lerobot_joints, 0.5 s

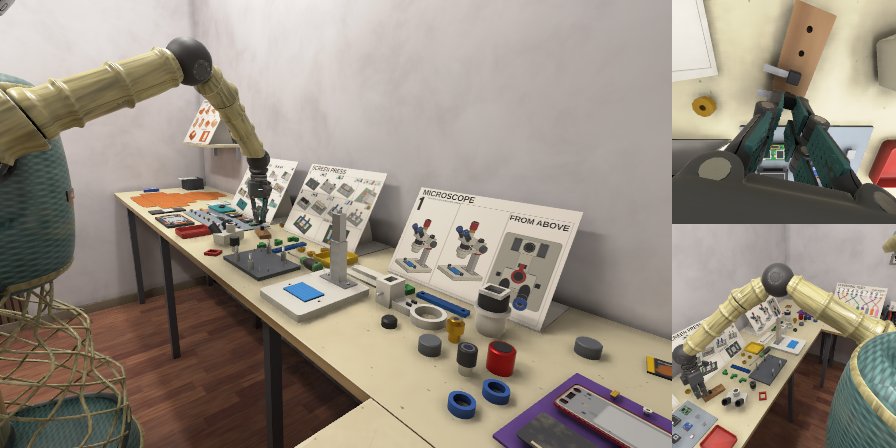R joints 120 -16 39 76 -32 -52 -34, 745 265 59, -1 1 -100, -100 0 1, 13. Torso joints 552. Base. Camera 461 -1110 393, 40 88 -25, 91 -41 2
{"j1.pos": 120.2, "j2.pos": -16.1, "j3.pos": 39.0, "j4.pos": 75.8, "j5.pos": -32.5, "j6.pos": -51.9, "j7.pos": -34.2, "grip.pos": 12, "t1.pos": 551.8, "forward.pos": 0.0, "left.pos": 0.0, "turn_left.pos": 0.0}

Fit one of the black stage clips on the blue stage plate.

{"j1.pos": 128.3, "j2.pos": -8.1, "j3.pos": 36.2, "j4.pos": 88.1, "j5.pos": -30.7, "j6.pos": -48.5, "j7.pos": -26.1, "grip.pos": 0, "t1.pos": 551.6, "forward.pos": 0.0, "left.pos": 0.0, "turn_left.pos": 0.0}
